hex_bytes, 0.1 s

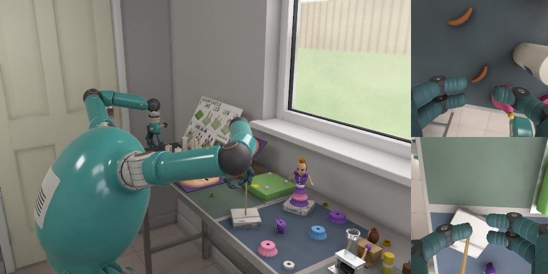R 118 579 1223, 1 100 -1, 81 0 59, 16, tips 0 -17 130, 12 16 131, -12 16 131. L -275 625 1814, -1 100 0, 63 1 -77, 29, tips 0 24 130, 12 -22 131, -12 -22 131. Base. Camera 675, 0 30 95, 100 1 0

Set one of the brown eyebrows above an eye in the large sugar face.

800800800800800800DF580080080080080080080080080080180084D80080081CC3E800800800800800800800800800800800800
